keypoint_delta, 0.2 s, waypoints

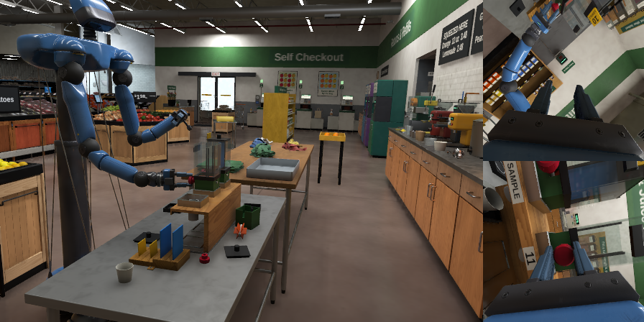R -231 397 1670, 100 0 8, 0 -100 0, 37. L -366 146 2077, 2 7 -100, 62 -79 -4, 43. Base. Camera 634, 0 18 98, 100 -3 0

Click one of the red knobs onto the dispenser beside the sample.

R494499501500491500500510500 L499499500499501501499501501
